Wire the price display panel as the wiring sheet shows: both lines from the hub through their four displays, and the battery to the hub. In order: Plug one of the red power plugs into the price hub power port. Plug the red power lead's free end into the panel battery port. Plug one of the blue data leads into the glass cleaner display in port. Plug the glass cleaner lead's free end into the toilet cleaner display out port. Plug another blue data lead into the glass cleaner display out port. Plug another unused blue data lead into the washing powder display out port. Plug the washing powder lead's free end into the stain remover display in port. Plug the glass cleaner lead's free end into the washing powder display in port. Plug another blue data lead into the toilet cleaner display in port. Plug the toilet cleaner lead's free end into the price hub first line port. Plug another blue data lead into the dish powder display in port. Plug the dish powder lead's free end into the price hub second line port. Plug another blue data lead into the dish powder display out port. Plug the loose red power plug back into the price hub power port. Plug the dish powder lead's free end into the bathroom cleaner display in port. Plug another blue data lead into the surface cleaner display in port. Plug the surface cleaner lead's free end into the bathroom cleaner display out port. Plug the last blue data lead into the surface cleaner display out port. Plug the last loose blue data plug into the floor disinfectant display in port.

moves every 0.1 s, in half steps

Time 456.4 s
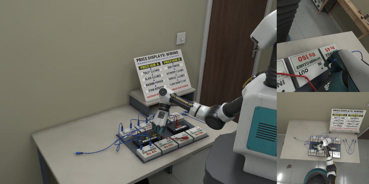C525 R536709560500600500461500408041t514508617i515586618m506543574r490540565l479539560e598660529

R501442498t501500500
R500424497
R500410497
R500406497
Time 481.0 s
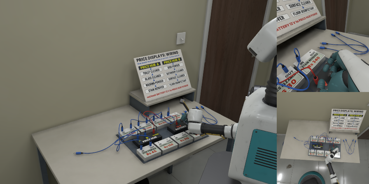C525 R566706597448575542561498579010t518529606i518564608m506544574r490540566l479539559e630661499

R485516509
R485516509
R485516509
R487516507
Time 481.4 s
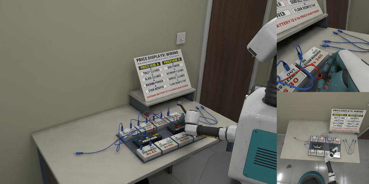C525 R563711599448575542561498579010t518529606i518564608m506544574r490540566l479539559e624663498

R490508503
hold
hold
Rt500505500i501495500
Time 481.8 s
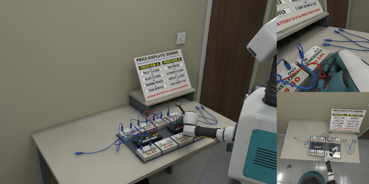C525 R561712600448575542561497579009t518530606i518564608m506544574r490540566l479539559e621664498

hold
Ri501495500
Rt500502500i500495500
Rt500497500i500495500
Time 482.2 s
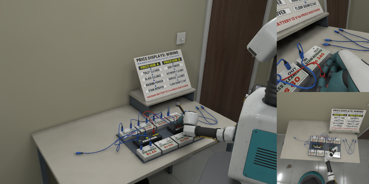C525 R561712600448575542561497579002t518534607i518558609m506544574r490540566l479539559e621664498

Rt500499499i500498499
Rt500505497i501495496m500500498r500500498l500500498
Rt501510495i502492494m500500497r500500497
Rt501510495i502491494m500500497r500500497l500500497
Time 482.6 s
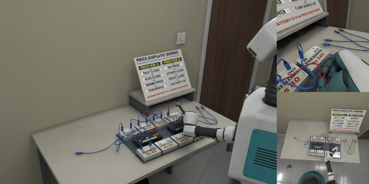C525 R562712600448575542561497579002t518534606i519557608m507544572r490540564l479539558e621664498

Rt501511495i502488494m500500497r500500497
Rm500500497r500500497l501501498
Rm500500497r500500497l501501498
Rm500500497r500500497l500501498
hold
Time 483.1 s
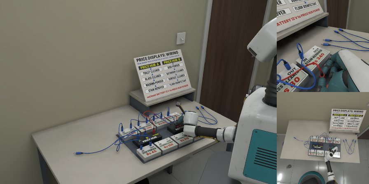C525 R562712600448575542561497579001t517534606i519557608m507544567r490540559l479541554e621664498

Rt502518490i504483488m500500497r500501498l500500498
R502498497500502500500t504525483i506477481r500501498l500501498
Ri506476481m500501497
R502502497t504526482i506475480r500501498l500501498
R501508496
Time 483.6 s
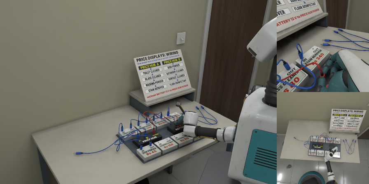C525 R562712600448574543561497579002t518534606i519557609m507545563r490541557l478542552e622664498

R501516496r500501499
R501524496
R501528496r499502499
R501528496
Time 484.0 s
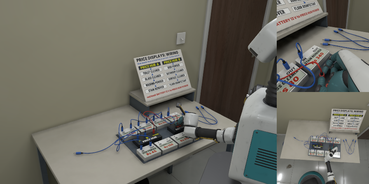C525 R562713600448574543561497579001t520535606i519557608m507545563r490542556l478542551e621664498

R501526496
hold
R498524496
hold
R497524498
R498518499
R498510499
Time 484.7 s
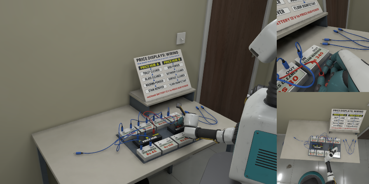C525 R562713600448574543561497579001t521535606i519557608m507545563r490543556l478542551e620664498

R498504499
R497500500
R497498500
hold
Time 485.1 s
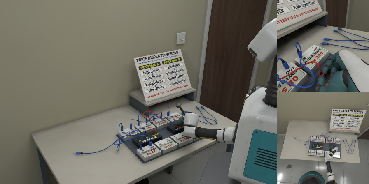C525 R562713600449574543562498579001t520535606i518557609m507545563r490543556l478542551e621664498

Rt500514492i503486491
Rt500500499i500499500
Rt500498500i500502500
Rt500495500i499504500
Rt499493500i499508499m500499503r500499502l500499501
Rt498494500m500499506r501496504l501497503
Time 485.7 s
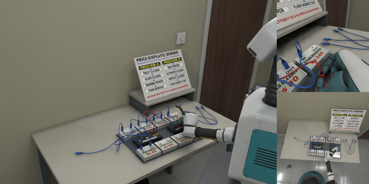C525 R562714600449575542562498579008t520530606i518561608m507544564r490543556l478542551e621664498

Rt498500500i500503499m500500506r500499505l500499504
Rm500500506r500499503l500499503
R504490495m500500505r500501505l501500505
R509482492t499501500
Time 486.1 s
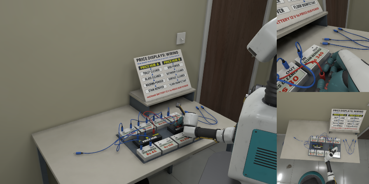C525 R562713600449575543562498579010t518529606i518565607m507544572r490541561l478539556e621664498

R516472487l501500504
R522462482m500500501r500500502
R519464482r500499501
R509478489r500499501
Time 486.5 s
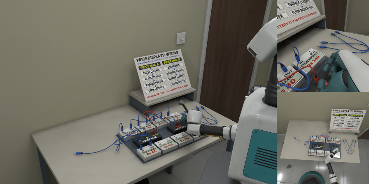C525 R566707597449574543562497579009t518530606i518565607m507544574r490541565l479539560e630661499

Rr500499501
hold
hold
R496478492501496496500
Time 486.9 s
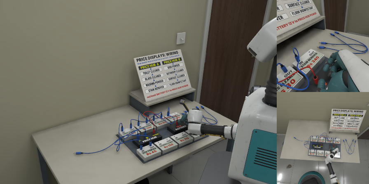C525 R566707597449575543562498579009t518530606i518565607m507544574r490540566l479539560e631661499

R491458485500490490500
R482452484496484482500
R472458483496478476500
R467464484497474472500
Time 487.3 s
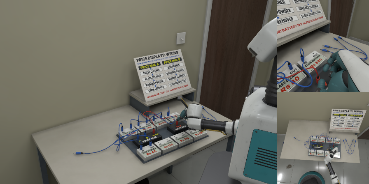C525 R563699593453581536552492585009t518530606i518565607m507544574r490540566l479539560e634657502

R466470486498472470500
R467474487497472472500
R467476487498474473500
R467474487498472473500
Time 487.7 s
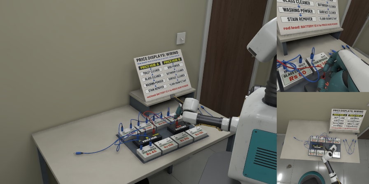C525 R557694590465590527532485594009t518530606i518565607m507544574r490540566l479539560e630657503

R468476485498472473500
R470476486500470474500
R471476488500470474500
R471474488500470474500
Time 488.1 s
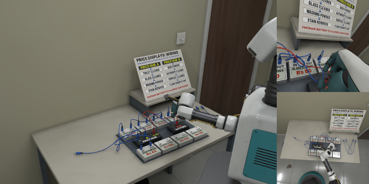C525 R551690588477595520509482598009t518530606i518565607m507544574r490540566l479539560e624658505

R471474488500470477500
R471474488500470477500
R471472488500470477500
R473472489503468477500
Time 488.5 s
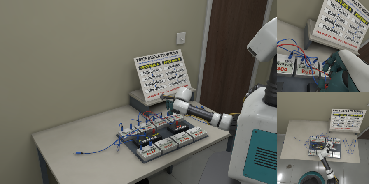C525 R546685586490598516484483597009t518530606i518565607m507544574r490540566l479539560e618658506

R474472487503468477500
R476470489505468478500
R476468489503468480500
R477468487503468480500
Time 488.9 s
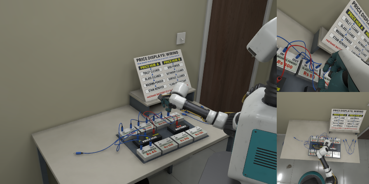C525 R542680584501598517463484591009t518530606i518565607m507544574r490540566l479539560e613658507

R477466487505466481500
R477466487505466481500
R480466487506468479500
R481466488506470482500
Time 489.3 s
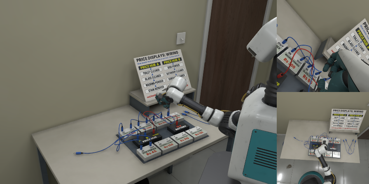C525 R537673582511597523437489577009t518530606i518565607m507544574r490540566l479539560e608657508

R484470488507472485500
R487474490506476487500
R492478491503482490500
R497486495502490494500
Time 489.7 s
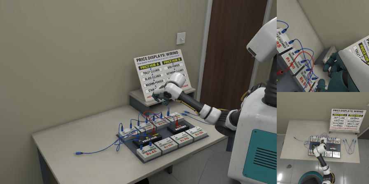C525 R534668580516594529424493565009t518530606i518565607m507544574r490540566l479539560e604656509

R500492497501496498500
R500496497
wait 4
R501498496
hold
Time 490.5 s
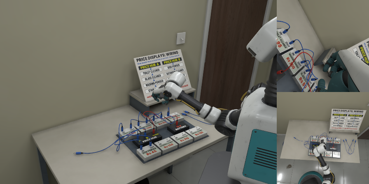C525 R534668580516594529423494564009t518530606i518565607m507544574r490540566l479539560e604656509

R501496496
hold
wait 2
B502500501
B507498503
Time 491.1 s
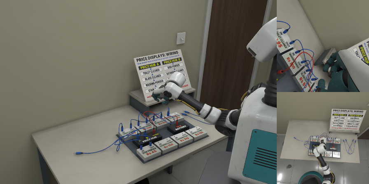C525 R534668580516594529423494564009t518530606i518565607m507544574r490540566l479539560e604656509

B514496506
R496500502 B522495509
B530494512
B537492515
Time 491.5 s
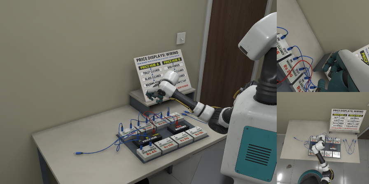C525 R526668583515594530422493562009t518530606i518565607m507544574r490540566l479539560e594656515

B540491517
B544490519
B547489520
B549489521
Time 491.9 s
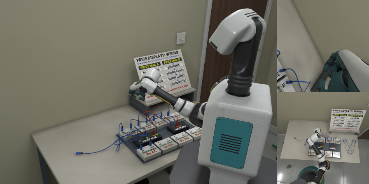C525 R502668591514594530419494558009t518530606i518565607m507544574r490540566l479539560e574656527

B548490520
B546490519
B543490518
B539491517
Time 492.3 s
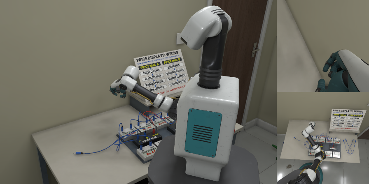C525 R471668599512594531415494552009t518530606i518565607m507544574r490540566l479539560e551656539

B534493515
B527494511
B520495508
B512497505
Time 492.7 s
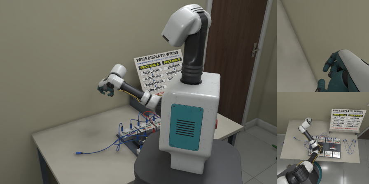C525 R456668603511594532413494550009t518530606i518565607m507544574r490540566l479539560e538656545

hold
hold
hold
hold
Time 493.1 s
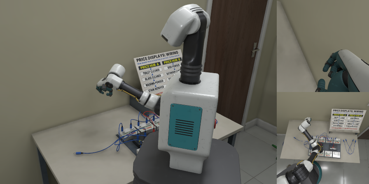C525 R455668603511594532413493549009t518530606i518565607m507544574r490540566l479539560e536656546

hold
hold
hold
hold
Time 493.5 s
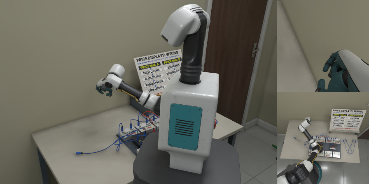C525 R454668603511594532413494549009t518530606i518565607m507544574r490540566l479539560e536656545

hold
R501506493499494494500
R497518488496486489500
R495530481495478483500
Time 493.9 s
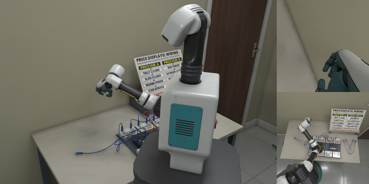C525 R454670602513594531411498545009t518530606i518565607m507544574r490540566l479539560e535656545

R493536477495472481500
R493536474493470479500
R492534471492468481500
R491532470494468482500
